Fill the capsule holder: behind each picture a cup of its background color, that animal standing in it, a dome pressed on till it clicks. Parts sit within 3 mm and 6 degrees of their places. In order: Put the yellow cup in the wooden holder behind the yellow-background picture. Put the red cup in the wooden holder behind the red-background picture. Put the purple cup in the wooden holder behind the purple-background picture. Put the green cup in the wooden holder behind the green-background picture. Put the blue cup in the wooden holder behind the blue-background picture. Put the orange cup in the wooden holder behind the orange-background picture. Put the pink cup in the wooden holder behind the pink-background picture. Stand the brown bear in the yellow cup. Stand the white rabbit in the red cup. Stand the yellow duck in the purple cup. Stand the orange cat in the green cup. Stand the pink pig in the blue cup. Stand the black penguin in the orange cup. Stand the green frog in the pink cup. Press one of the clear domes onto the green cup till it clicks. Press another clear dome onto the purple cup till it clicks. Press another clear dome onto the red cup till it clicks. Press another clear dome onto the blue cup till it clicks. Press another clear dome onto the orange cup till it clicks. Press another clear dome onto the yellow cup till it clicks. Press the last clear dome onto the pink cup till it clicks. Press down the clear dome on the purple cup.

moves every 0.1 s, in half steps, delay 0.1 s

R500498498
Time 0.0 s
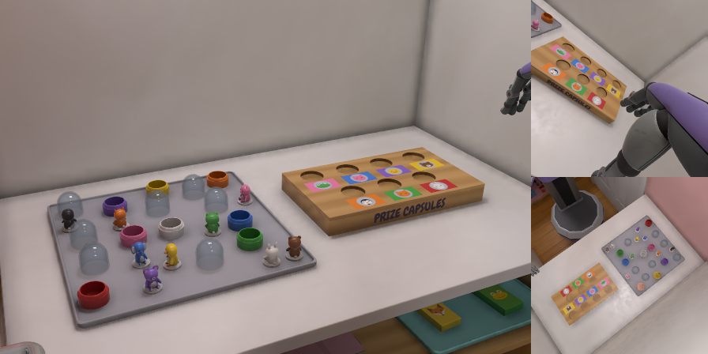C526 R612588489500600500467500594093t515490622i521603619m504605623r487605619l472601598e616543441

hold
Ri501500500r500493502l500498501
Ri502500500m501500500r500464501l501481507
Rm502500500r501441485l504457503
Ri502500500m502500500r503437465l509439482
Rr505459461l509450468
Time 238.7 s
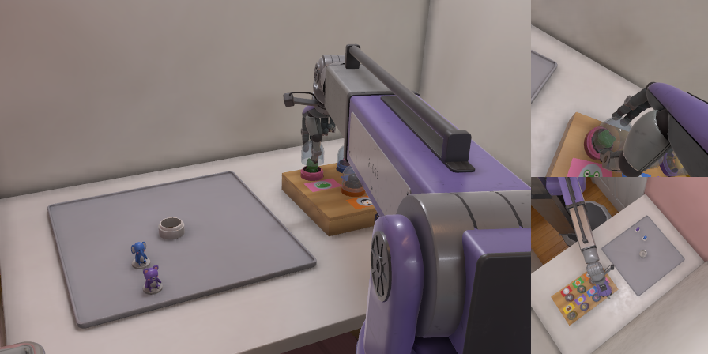C526 R524628544500600500488500599043t515515622i524572623m506573623r492528565l484531557e533576492

R500518498
R500510498
R500508498
hold
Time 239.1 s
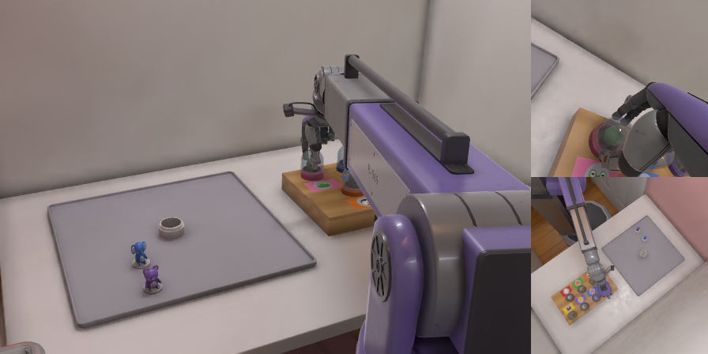C526 R524632545500600500488500599044t516515622i524573623m506573623r492529565l484531556e533580492

hold
R500502498t500517497i499492499m500491498
R500504498t501529492i498486497m500485495r499500499l500499502
R500508498t503539486i498480495m500479493
R500512498
R500518498t503540485i498479495m499478492r500500498l501500500
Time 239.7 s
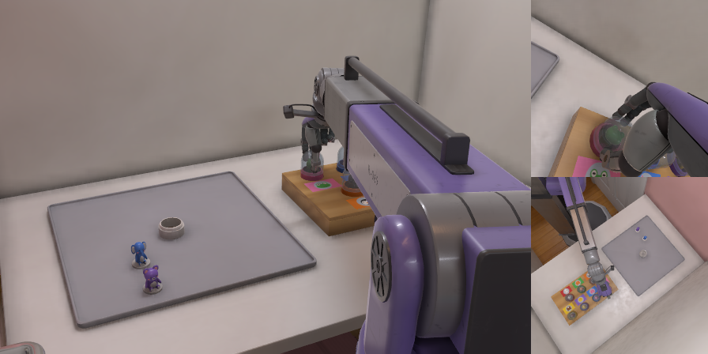C526 R524633544500600500488500599042t516515622i523572623m506573623r492529565l483531557e533580492

R500522498t503539486
R500526500m499476492
R500528500
R500528500
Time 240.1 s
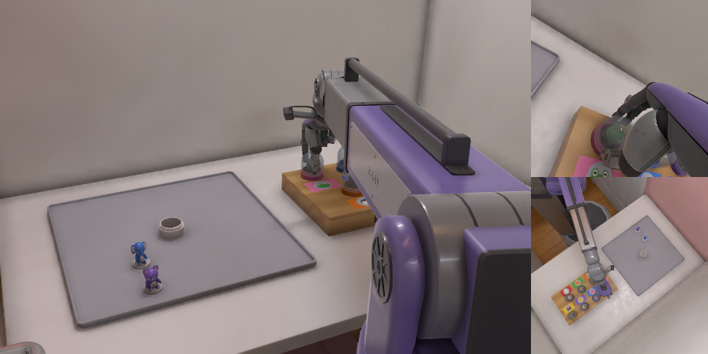C526 R524633544500600500488500599042t516516622i524572623m505573623r492529564l483531556e533581492

hold
R500518500
R500506500
R498498500
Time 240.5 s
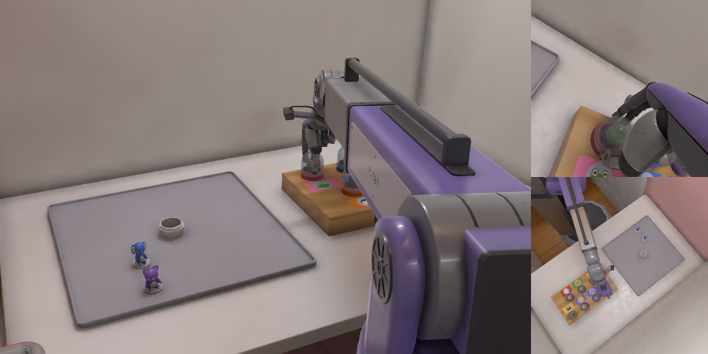C526 R524633544500600500488500599042t516516622i524572623m506573623r492529564l483531556e533581492

R498492500
R500492500
R500492498t503536487i498481496m500479492
Rt502533490i498483497m500481493
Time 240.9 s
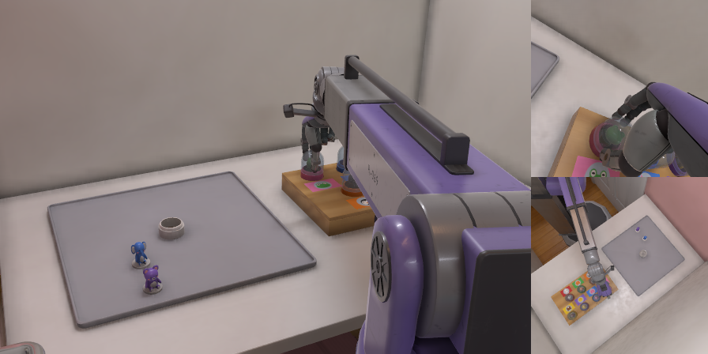C526 R524632544500600499488500599042t516515622i524572623m506573624r492529564l483531556e533580492

Rt502528492i499486497m500483494
hold
R500500500502502500500t500515497i499493499m500491498r500500499
R500506500502504500500t500501500i499500500m499500500r500500499
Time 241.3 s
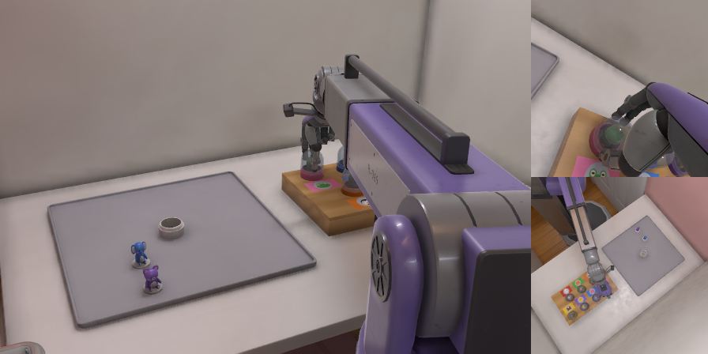C526 R524632544500600500488500599042t516515622i524572623m507573624r492529564l483531556e533579492

R498506499500506500500t500500499i499501500m500501500r499500500
R498504499500506500500t500500499i500501500m500501500r499500500
R500500498500506500500t500500499i500501500m500501500r500500499
R500500498500506500500t500499500i500501500m500501500r500500499
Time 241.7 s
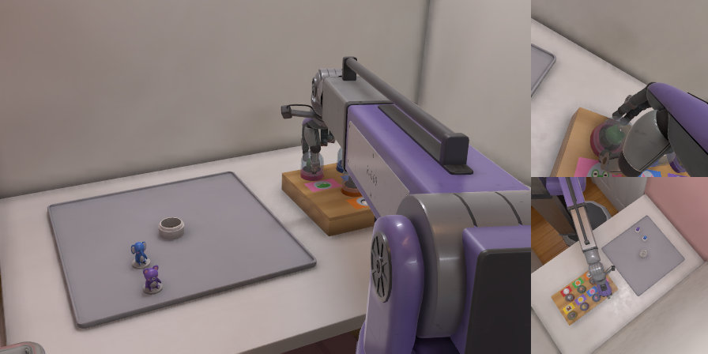C526 R524633544500600500492500600046t516513622i524574623m506575624r492529565l483531556e532580492

R500498498500506500500t500496500i500505500m500505499r500500501l500500501
R500494498t500495500i500509500m500508499r500500503l499500505
R500480498i500509500m500509499r499502509l500499507
R500458498t499500500m500505500l499501507
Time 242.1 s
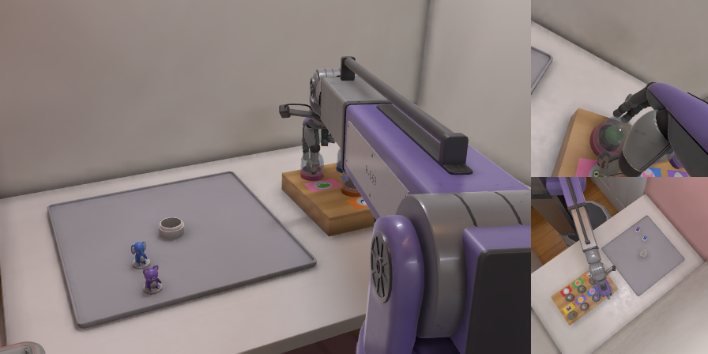C526 R524632544500600500495500600057t516509622i524580623m506581623r492529567l483531559e531580492

R500434498t499502500i500502500m500502500r499501506l500501504
R499412496r500501504l500501503
R500400490r500501504l500501506
R502394481t500501500l500501506
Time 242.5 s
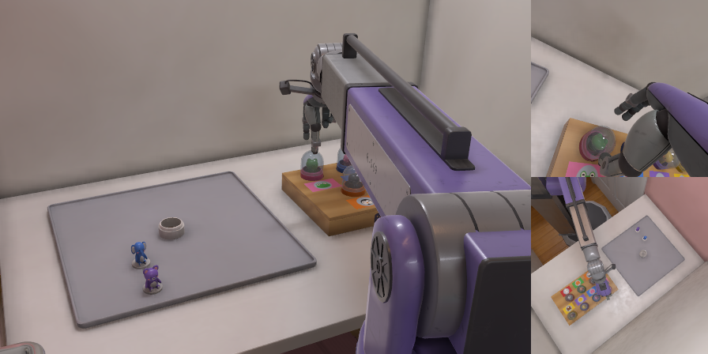C526 R524618544500600500495500600059t515510622i524584623m506584623r491530575l482531565e531570491

R503398469l500501505
R505408450
R506424429
R508442412
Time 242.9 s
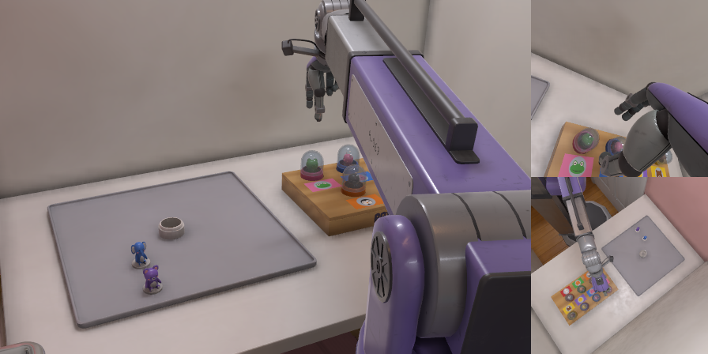C526 R525599536500600500495500600058t515511622i524584623m506584623r491532578l482532570e532553485

R510458401
R510472395
R509484399
R509490406
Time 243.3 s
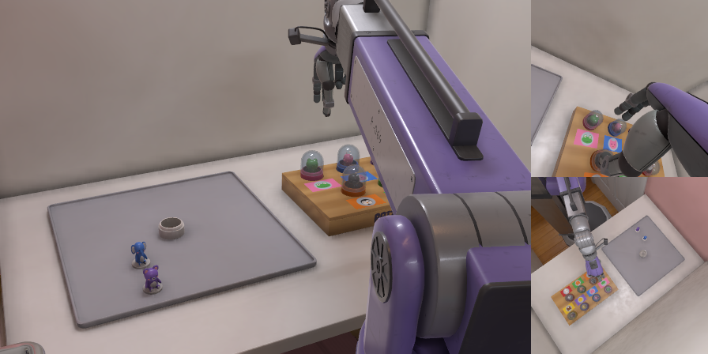C526 R527591517500600501495499600058t515511622i524584623m506584623r491532578l482532570e534546467

R506496422
R504498446
R501500469
hold
